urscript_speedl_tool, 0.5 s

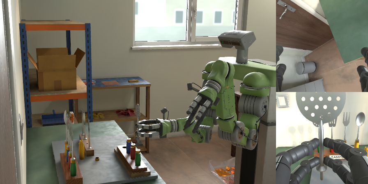R 8 515 1492, -95 0 -30, -30 0 95, 3, tips 18 -10 147, 18 9 147, -18 9 147, -18 -11 147. L 206 393 1236, -53 68 -51, 6 63 78, 126, tips 18 74 147, 18 -74 147, -18 -74 147, -18 74 147. Base. Camera 745, 0 22 97, 100 -1 0

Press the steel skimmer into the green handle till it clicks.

speedl(in_tool([-0.053, 0.003, -0.002, 0.03, 0.00, -0.04]), a=5) # right
rq_move(255) # right
set_thumb([0.000, 0.000, 0.000]) # right
set_index([0.000, 0.000, 0.000]) # right
set_middle([0.000, 0.000, 0.000]) # right
set_ring([0.000, 0.000, 0.000]) # right
speedl(in_tool([0.000, 0.000, 0.000, 0.00, 0.00, 0.00]), a=5) # left
rq_move(0) # left
set_thumb([0.000, 0.000, 0.000]) # left
set_index([0.000, 0.000, 0.000]) # left
set_middle([0.000, 0.000, 0.000]) # left
set_ring([0.000, 0.000, 0.000]) # left
set_base([0.000, 0.000, 0.000])
